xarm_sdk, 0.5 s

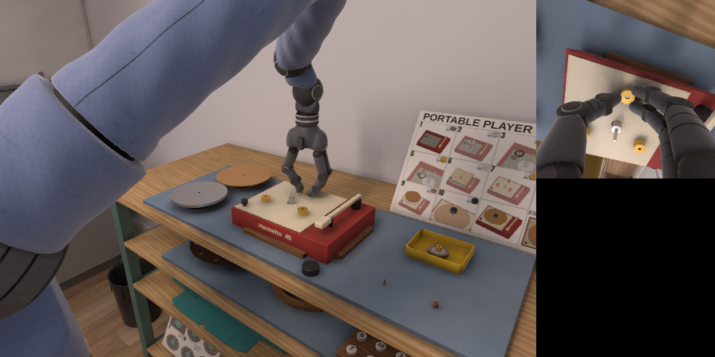R 802 -121 87, -1 1 -100, 23 -97 -1, 14, tips 0 -18 176, 15 18 178, -15 17 177. Base. Camera 29 -657 506, 69 61 -39, 65 -76 -3
arm.set_servo_cartesian([801.7, -120.9, 86.9, -179.5, 0.2, 13.4])
arm.set_gripper_position(76)
arm.move_thumb(0.0, -18.4, 175.6)
arm.move_index(15.2, 18.4, 177.5)
arm.move_middle(-15.2, 17.1, 176.7)
base.move(0.0, 0.0, 0.0)

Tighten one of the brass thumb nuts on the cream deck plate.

arm.set_servo_cartesian([803.2, -121.4, 86.7, -180.1, 0.2, -44.9])
arm.set_gripper_position(0)
arm.move_thumb(0.0, -11.6, 173.7)
arm.move_index(15.2, 12.4, 175.5)
arm.move_middle(-15.2, 13.2, 176.1)
